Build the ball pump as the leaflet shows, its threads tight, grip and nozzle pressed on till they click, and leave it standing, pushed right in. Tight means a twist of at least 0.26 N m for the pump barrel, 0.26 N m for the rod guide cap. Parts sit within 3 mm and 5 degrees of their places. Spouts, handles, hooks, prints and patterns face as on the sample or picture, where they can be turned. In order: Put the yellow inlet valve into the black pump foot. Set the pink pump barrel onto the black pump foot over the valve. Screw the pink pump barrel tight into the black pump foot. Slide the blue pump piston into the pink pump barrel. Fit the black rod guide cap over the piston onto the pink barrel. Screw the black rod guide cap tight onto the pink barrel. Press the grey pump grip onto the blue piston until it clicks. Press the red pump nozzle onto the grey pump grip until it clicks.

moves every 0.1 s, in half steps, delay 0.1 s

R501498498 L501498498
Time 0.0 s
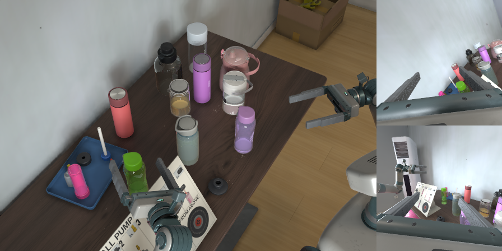C550 R584791507403507476478519596128e687861509 L462767442459507591584542535128e468826330

R501494498 L501494498
R501480498e500482500 L501480498e499484502
R503462499e498464499 L503462499e499466502
R503444499e499446502 L504442498e499446502
R504432498e498436508 L504430498e495436504
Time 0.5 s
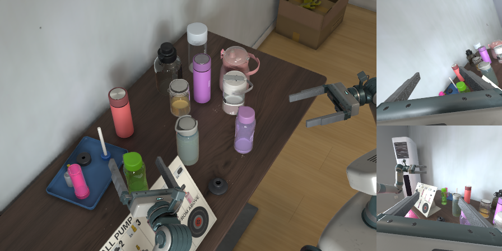C550 R584787507403507476478519596128e687856510 L462763442459507591584542535128e468821331

R501432498e499436509 L502432497e495436504
R501436498e499438506 L501436498e497440505
R501440498e499442502 L501442498e499444502
R503444499e499446497 L503444499e501446503
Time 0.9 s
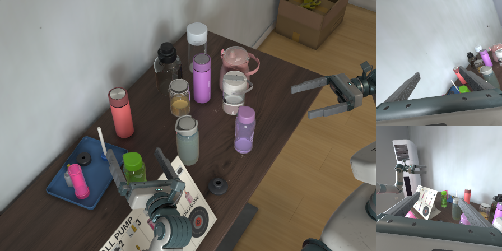C550 R584777507403507476478519596128e687846511 L462753442459507591584542535128e468811331

R503454499e499454490 L503452499e505454499
R503470499e498470487 Le506472497
R501486498e499486490
hold
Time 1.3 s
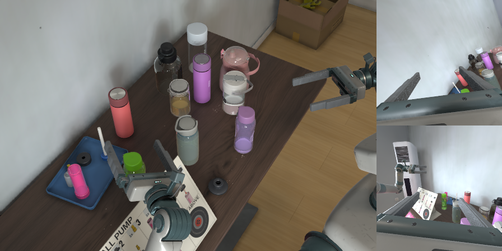C550 R584770507403507476478519596128e687840509 L462746442459507591584542535128e468805330

L501496498
hold
hold
hold
L494512503495496492500
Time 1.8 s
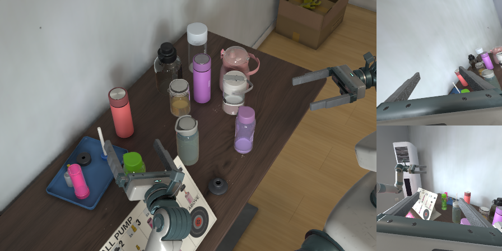C550 R584770507403507476478519596128e687840509 L462746442459507591584542535128e468805330

L483528509488490486500
L468550518482484475500
L460564525478480471500
L454576531476478465500
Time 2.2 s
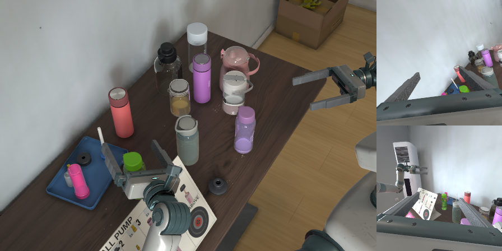C550 R584770507403507476478519596128e687840509 L459751444455516588585537537128e467804333

L452578530475478464500
L454580531473478463500
L455578529473476463500
L455578529473476463500
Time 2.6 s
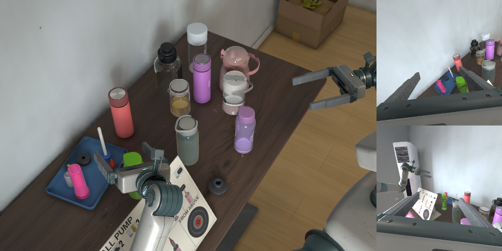C550 R584770507403507476478519596128e687840509 L450765450450540577587524544128e464801345

L456576528475474464500
L456576528476474462500e491486567
L458576529477474464500e489474549
L459576527477474464500e486454536
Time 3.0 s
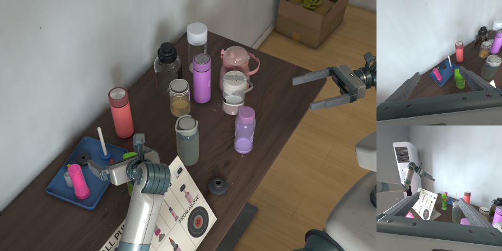C550 R584770507403507476478519596128e687840509 L443778455451560563584513553128e462799356

L459574527476474465500e487452539
L458574524476474465500e488454540
L460570525479474465500e492460546
L465564521482476468500e495468541
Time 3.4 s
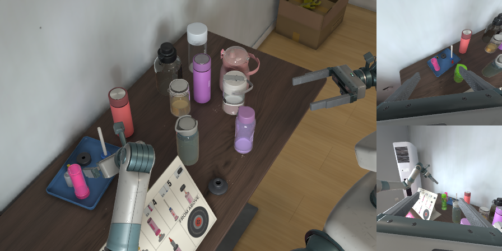C550 R584770507403507476478519596128e687840509 L436790460457577547577504563128e460791362

L472550516485478475500e495466536
L483532509490486485500e497478524
L492514505495492492500e497484512
Le500496504
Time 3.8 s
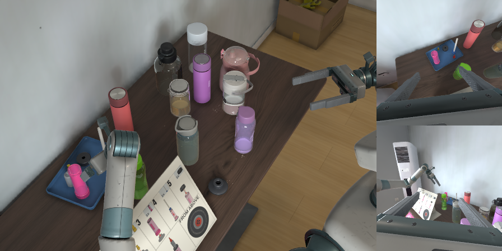C550 R584770507403507476478519596128e687840509 L432797462462585538571501570128e460787366

L501500498
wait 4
L502496497
hold
hold
L501496498e498490496
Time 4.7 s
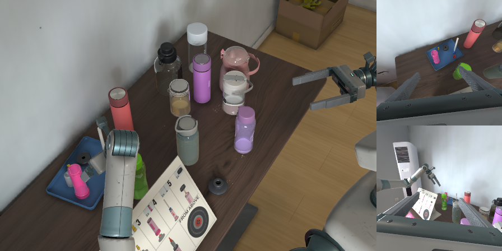C550 R584770507403507476478519596128e687840509 L432797462462585537571500571128e459787366

Le493468484
Le490450473
Le490438466
Le491434467
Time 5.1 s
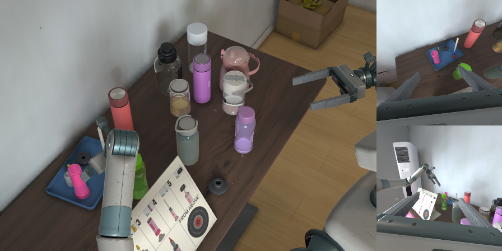C550 R584770507403507476478519596128e687840509 L432797462462585537571501571128e458781362

Le493432468
Le495430469
Le496434475
Re497498501 Le500436477
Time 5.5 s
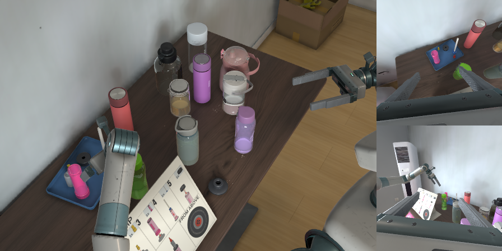C550 R584770507403507476478519596128e687840509 L432797462462585537571501571128e457772358

Le501436482
Le503436483
Le505434484
Le505438487
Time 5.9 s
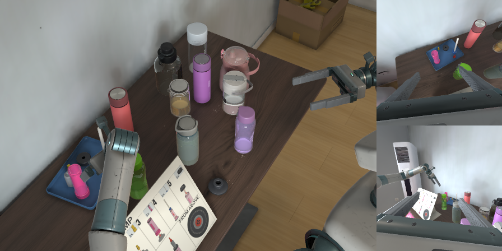C550 R584770507403507476478519596128e687840509 L432797462462585537571501571128e458759354

Le507436488
Le509438493
Le510436494
Le512436495
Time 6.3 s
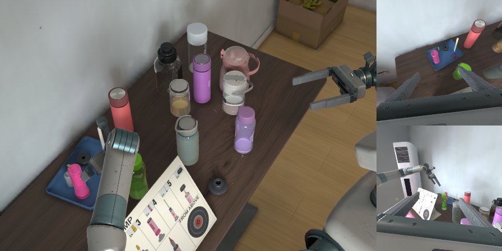C550 R584770507403507476478519596128e687840509 L432797462462585537571501571128e459749352

Le514432499
Le516432500
Le517434503
Le515446506
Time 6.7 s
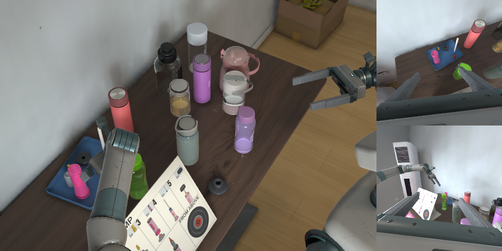C550 R584770507403507476478519596128e687840509 L432797462462585538571500571128e461738351

hold
hold
hold
hold
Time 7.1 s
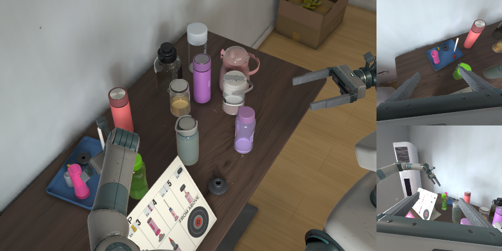C550 R584770507403507476478519596128e687840509 L432797462462585537571500571128e462734351

hold
B503501498
B512506493
B525512486
L495504501 B537518479
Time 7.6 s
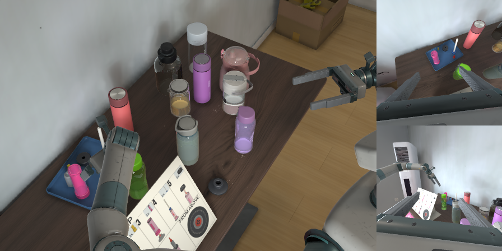C550 R584770508403507477479518596128e684840510 L431796465462584538572501570128e457734357

B547522473
B553525469
B555525468
B553524470
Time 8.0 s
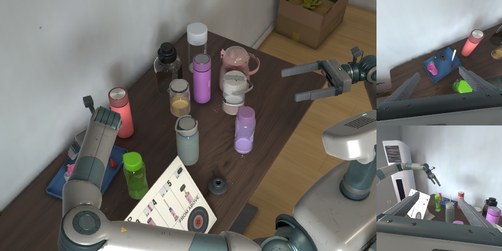C550 R574770518402507484485519597128e676840512 L419797486465585540576500565128e440734373

B547522473
B538518477
B527512484
B514506492
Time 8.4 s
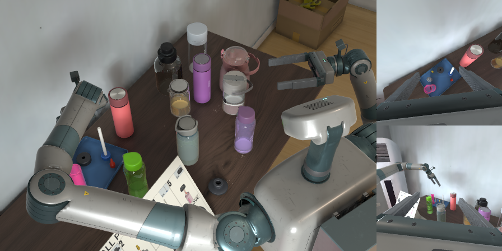C550 R564770531401507492494519598128e665840517 L406798512469585543581500558128e418734399

hold
hold
hold
R499500502
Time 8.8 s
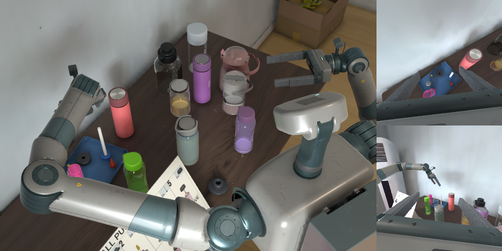C550 R564770532400507493494518598128e665840517 L407796514469585544582500557128e417734400

hold
hold
hold
hold
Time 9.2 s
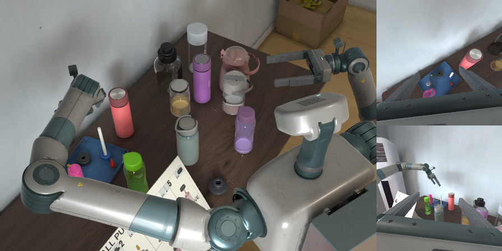C550 R563770533400507493494519598128e665840517 L406797515469585543582500557128e417734400

hold
hold
hold
L493516497498490499460
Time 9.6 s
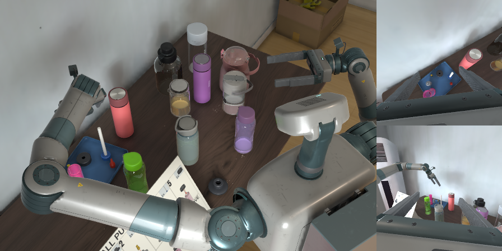C550 R564770532400507493495519598128e665840517 L406797514469585543582500557128e417734400

L482536496499478497460
L472560496497464497460
L463576497496456494500
L459584495496450494500
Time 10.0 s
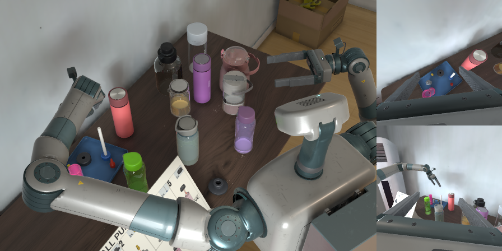C550 R564770532400507493495519598128e665840517 L403803514466586538574500567128e417736405

L459586495496450494500e505524562
L462586494496448494460e507526562
L463586495496450494460e508530565
L466588494498448495469e509536567
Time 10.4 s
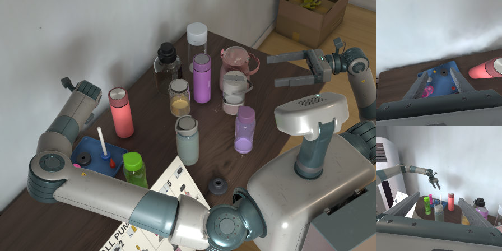C550 R564770532400507493495519598128e665840517 L396817514460588525553499585052e418740414

L466588494498448495500
L469590493498448495500
L469590493498450493500
L470588495498450493500
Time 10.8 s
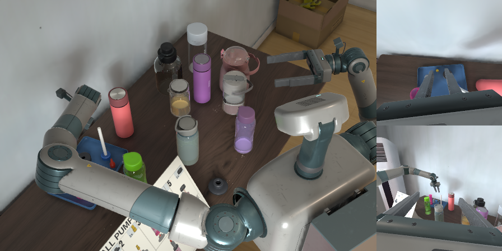C550 R564770532400507493495519598128e665840517 L392830513458590514530500595036e419745422

L470588495498450493500
L474588495498450493500
L476586495500452494500
L483576494500456494500
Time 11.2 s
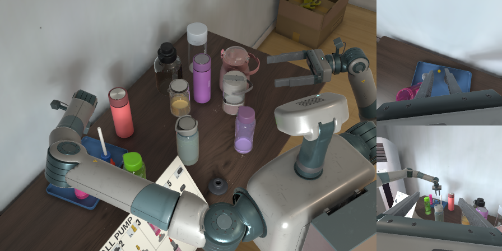C550 R564770532400507493495519598128e665840517 L387844513460592501502500600036e421754432

L489562494501464496500
L495538496
L499518497
L501504498500496500500
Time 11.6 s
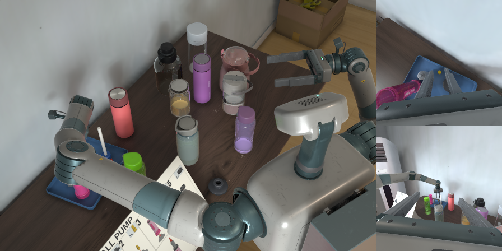C550 R564770532400507493495519598128e665840517 L384856512463593492480500598036e423763439

hold
hold
hold
hold
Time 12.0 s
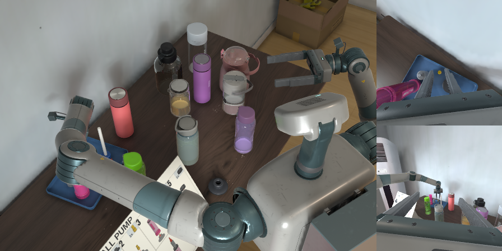C550 R564770532400507493495519598128e665840517 L384856512463593492479500598036e423763439

L499510497
L495524496e505514508
L492540493e505524508
L490548492502502501500e504526512
L492548493e504532508
